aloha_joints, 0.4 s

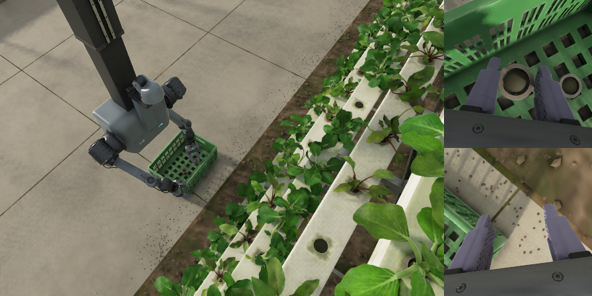R joints -35 -6 -15 108 -14 -51 148, 268 -17 300, 33 42 -85, 79 -61 0, 57. L joints -43 -4 23 78 -40 -7 146, 98 242 155, 50 -32 -80, -54 -84 0, 40. Torso joints 45. Base. Camera 948 -434 2096, -34 39 -86, 78 62 -3
[-0.752, -0.077, 0.405, 1.370, -0.695, -0.119, 2.540, 0.43, -0.605, -0.098, -0.262, 1.879, -0.253, -0.882, 2.579, 0.61, 0.045, 0.000, 0.000, 0.000]

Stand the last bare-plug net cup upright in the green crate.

[-0.599, -0.023, 0.381, 1.056, -0.655, -0.003, 2.448, 0.39, -0.604, -0.098, -0.261, 1.878, -0.254, -0.882, 2.580, 0.61, 0.045, 0.000, 0.000, 0.000]
